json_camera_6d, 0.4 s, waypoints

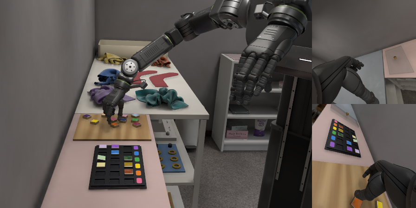R -156 59 1248, -5 95 32, -57 23 -79, 24, tips 13 14 105, 12 65 105, 5 37 62, -8 34 56, -18 33 50. L 170 -22 583, -5 94 32, 75 -18 64, 81, tips 13 10 103, 18 -89 104, 3 -90 105, -11 -90 102, -24 -88 86. Base. Camera 519, 5 -95 -32
{"right": {"position": [-0.156, 0.059, 1.248], "rotation": [0.818, 0.224, -0.530, -0.573, 0.230, -0.786], "gripper": 0.024, "thumb": [0.013, 0.014, 0.105], "index": [0.012, 0.065, 0.105], "middle": [0.005, 0.037, 0.062], "ring": [-0.008, 0.034, 0.056], "little": [-0.018, 0.033, 0.050]}, "left": {"position": [0.170, -0.022, 0.583], "rotation": [-0.659, -0.274, 0.701, 0.751, -0.179, 0.636], "gripper": 0.081, "thumb": [0.013, 0.010, 0.103], "index": [0.018, -0.089, 0.104], "middle": [0.003, -0.090, 0.105], "ring": [-0.011, -0.090, 0.102], "little": [-0.024, -0.088, 0.086]}, "base": [0.000, 0.000, 0.000]}

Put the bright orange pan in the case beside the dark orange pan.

{"right": {"position": [-0.161, 0.059, 1.288], "rotation": [0.711, 0.258, -0.654, -0.702, 0.194, -0.685], "gripper": 0.024, "thumb": [0.013, 0.014, 0.105], "index": [0.012, 0.064, 0.105], "middle": [0.005, 0.037, 0.063], "ring": [-0.008, 0.034, 0.056], "little": [-0.018, 0.033, 0.049]}, "left": {"position": [0.170, -0.022, 0.583], "rotation": [-0.659, -0.273, 0.701, 0.750, -0.180, 0.636], "gripper": 0.081, "thumb": [0.013, 0.010, 0.103], "index": [0.018, -0.089, 0.104], "middle": [0.003, -0.090, 0.105], "ring": [-0.011, -0.090, 0.102], "little": [-0.024, -0.088, 0.086]}, "base": [0.000, 0.000, 0.000]}
